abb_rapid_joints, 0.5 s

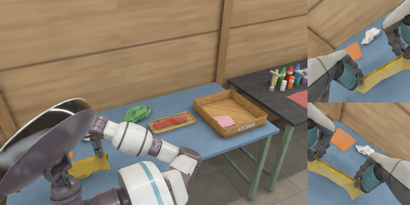R joints 69 39 -47 119 38 -99 54, 668 -129 973, -12 0 -99, 99 -1 -12, 1, tips 22 42 154, 31 63 155, 7 64 154. L joints 74 32 -54 117 36 -100 61, 670 49 970, -12 -1 -99, -99 -1 12, 0, tips 22 -42 154, 31 -62 155, 7 -62 154. Torso joints 482. Base. Camera -343 -73 1898, 78 -30 -55, -38 -92 -4
T_ROB_R: MoveAbsJ [69.0,38.7,-46.6,118.8,38.3,-98.9,54.0], vmax, fine, tool0;
T_ROB_R: g_MoveTo 1.4;
T_ROB_R: Set_thumb [21.9,41.7,153.6];
T_ROB_R: Set_index [31.2,63.4,155.2];
T_ROB_R: Set_middle [6.5,63.5,154.1];
T_ROB_L: MoveAbsJ [74.0,32.3,-54.4,116.5,36.4,-99.9,61.0], vmax, fine, tool0;
T_ROB_L: g_MoveTo 0.0;
T_ROB_L: Set_thumb [22.5,-41.6,153.6];
T_ROB_L: Set_index [30.7,-62.4,154.9];
T_ROB_L: Set_middle [7.3,-61.6,153.9];
Set_torso [481.9];
Set_base [0.0,0.0,0.0];

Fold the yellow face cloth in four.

T_ROB_R: MoveAbsJ [66.0,47.1,-42.5,119.4,43.9,-94.8,49.7], vmax, fine, tool0;
T_ROB_R: g_MoveTo 0.0;
T_ROB_R: Set_thumb [25.7,78.8,138.4];
T_ROB_R: Set_index [27.8,38.3,143.3];
T_ROB_R: Set_middle [6.6,53.6,148.2];
T_ROB_L: MoveAbsJ [75.6,23.6,-57.5,112.7,34.1,-103.8,63.8], vmax, fine, tool0;
T_ROB_L: Set_thumb [25.4,-77.9,138.3];
T_ROB_L: Set_index [27.9,-38.0,143.0];
T_ROB_L: Set_middle [7.2,-51.0,148.0];
Set_base [0.0,-0.1,0.0];
